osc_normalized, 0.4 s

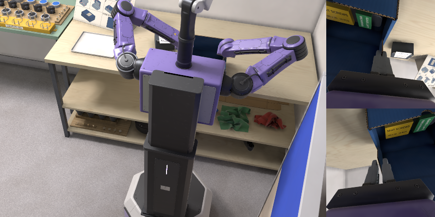R 525 -163 903, 72 2 -69, -2 100 1, 14. L 533 65 889, 72 4 -69, -7 100 -2, 2. Base. Camera -1131 -154 2081, 69 14 -71, 23 -97 4

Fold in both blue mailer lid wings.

[-0.010, -0.310, 0.096, 0.168, 0.462, 0.195, 0.06, 0.000, 0.000, 0.000, 0.000, 0.000, 0.000, 1.00, 0.000, 0.000, 0.000]
